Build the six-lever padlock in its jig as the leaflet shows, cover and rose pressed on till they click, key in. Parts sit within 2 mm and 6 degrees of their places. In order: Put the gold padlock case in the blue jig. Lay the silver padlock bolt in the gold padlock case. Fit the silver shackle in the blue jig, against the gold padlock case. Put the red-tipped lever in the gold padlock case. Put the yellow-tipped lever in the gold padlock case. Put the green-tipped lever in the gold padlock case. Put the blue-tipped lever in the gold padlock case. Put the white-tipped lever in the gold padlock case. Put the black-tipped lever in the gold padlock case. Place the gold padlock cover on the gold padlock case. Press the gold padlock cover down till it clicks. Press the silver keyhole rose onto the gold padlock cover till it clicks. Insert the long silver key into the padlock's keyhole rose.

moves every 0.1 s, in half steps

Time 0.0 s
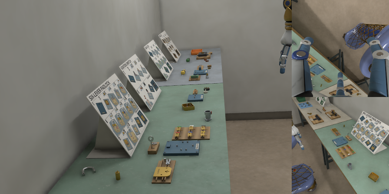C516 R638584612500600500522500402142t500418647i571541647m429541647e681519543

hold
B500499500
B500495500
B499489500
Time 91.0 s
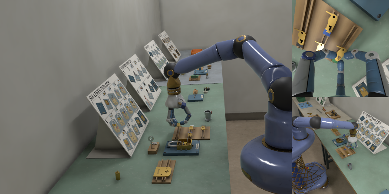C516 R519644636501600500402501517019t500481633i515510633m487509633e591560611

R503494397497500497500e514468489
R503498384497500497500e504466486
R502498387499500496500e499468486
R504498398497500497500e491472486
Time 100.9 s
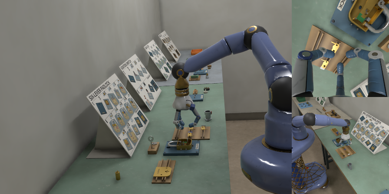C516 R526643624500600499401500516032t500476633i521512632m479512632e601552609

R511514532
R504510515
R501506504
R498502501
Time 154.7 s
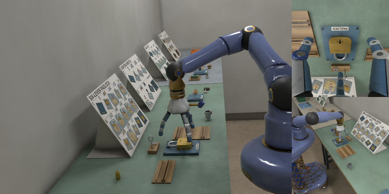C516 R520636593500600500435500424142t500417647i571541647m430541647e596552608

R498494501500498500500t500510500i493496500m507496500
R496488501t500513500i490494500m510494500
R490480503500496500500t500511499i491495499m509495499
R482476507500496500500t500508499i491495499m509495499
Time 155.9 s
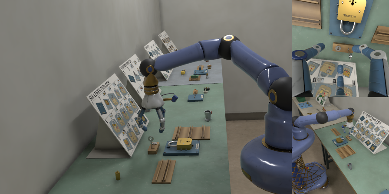C516 R493632602501600499447500415073t500448646i535520643m464520643e575558606

R463532512501494502500t500508500i489494489m511494488
R477538506501494502500t500511495i490494492m510494492
R490538503t500512490i491495495m510495495
R498534501501498502500t500512488i492495498m509495498e495498497
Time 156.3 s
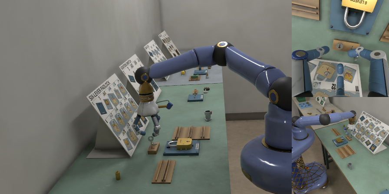C516 R489640603500600500450500413045t500462640i524514633m476514633e569564605

R500524500t500512490i495497499m506497499
R500516500t500509495i496498500m504498500
R500512500t500507498
R502506499t500505500
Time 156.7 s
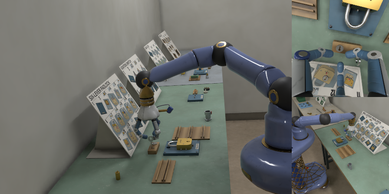C516 R489644603500600500451500413031t500473633i519511633m481511633e568564605

R502502499t500505500
Rt500499500i499499500
Rt500503500i500499500
Ri500499500
Ri500501500
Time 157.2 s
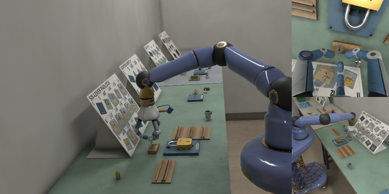C516 R489644603500600500451500413027t500477633i518510633m482511633e568564605

Ri500501500
hold
hold
R507506502
R515514503500502500500
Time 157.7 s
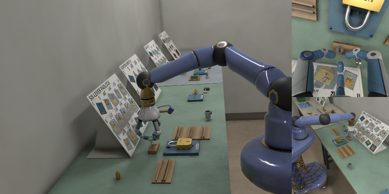C516 R490645603500600500451500413027t500478633i518511633m482511633e569564605

R513518503
R506518501
R503518500
R501516502e495498497
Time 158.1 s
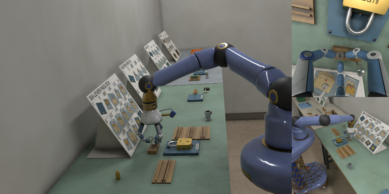C516 R491649604500600500450500413027t500478633i518511633m482511633e570565606

R500514500e493494495
R500510500e496492495
Re497494497
hold
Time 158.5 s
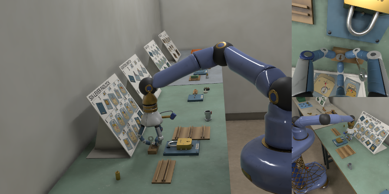C516 R491651604500600500450500413027t500478633i518511633m482511633e569564605

hold
Rt500503500i498498500m503498500
Rt500505500i496497500m505497500
Ri496497500
Rt500504500i495497500m505497500
Rt500504500i496498500
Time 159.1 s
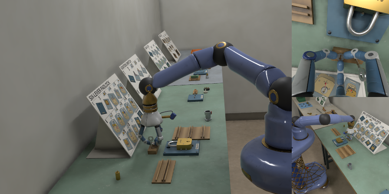C516 R491651604500600500450500413018t500483633i515508633m486509633e569564605

Rt500501499i497499498m503498498
Rt500501498m503498497
hold
hold
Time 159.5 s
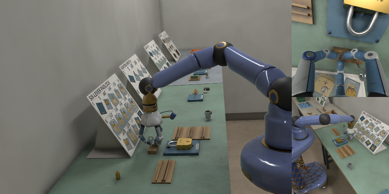C516 R491651604500600500450500413017t500483633i515508633m486508633e569564605

hold
R500490500
R500480500
R500478500
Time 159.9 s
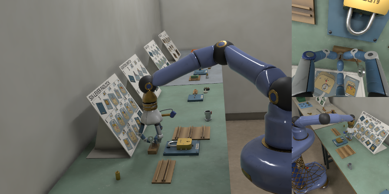C516 R491648604500600500450500413017t500483632i515508633m486508633e569563605

R500484500
R500492500
hold
hold
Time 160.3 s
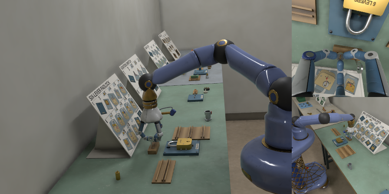C516 R491646604500600500450500413017t500483632i515508633m486508633e569562605

R502482499
R507464496
R529448491500502500500
R554442484
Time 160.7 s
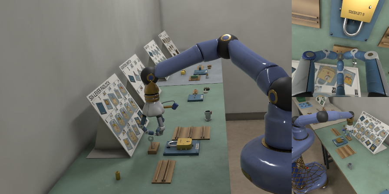C516 R496638602500600500449500414017t500483632i515508633m486508633e573557605

R582456474498500501500
R598476468498500501500
R598492471
R586504473
